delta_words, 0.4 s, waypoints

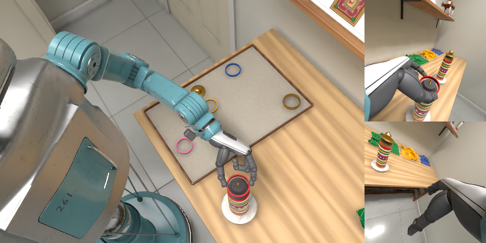R -98 814 -210, 0 100 0, 97 0 -24, 96, tips 15 -12 123, 21 106 124, 4 106 125. L 7 884 285, 0 60 -80, -100 0 0, 35, tips 17 -13 124, 16 -81 125, 7 -44 66. Base. Camera 1119, -14 87 47, 99 15 0

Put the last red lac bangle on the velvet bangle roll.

R right 1 tipaway 0 L down 30 tipaway 0 close 14t500494500i500505500m500501500 B500500500
